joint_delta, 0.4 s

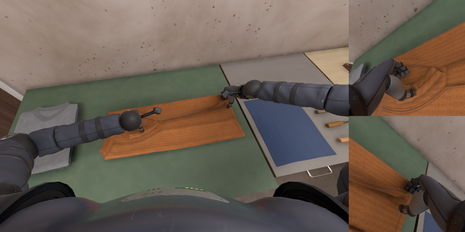R joints 75 51 -112 88 48 -33 56, 568 -279 852, -9 -2 -100, 98 18 -9, 45, tips 15 17 125, 21 77 125, 4 77 125, -13 77 122, -27 79 109. L joints 38 43 -77 116 16 -89 98, 427 170 855, -10 -4 -99, -90 -42 11, 45, tips 15 -16 125, 21 -77 126, 4 -77 125, -13 -78 121, -28 -79 109. Torso joints 798. Base. Head 0 60. Camera 117 0 1492, 50 0 -87, 0 -100 0

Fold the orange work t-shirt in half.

R495522503532482490512500t500499500i500500500m500500500r500500500l500500500 L491500480532484478529501t500500500i500499500m500500500r500501500l500500500 B500500500
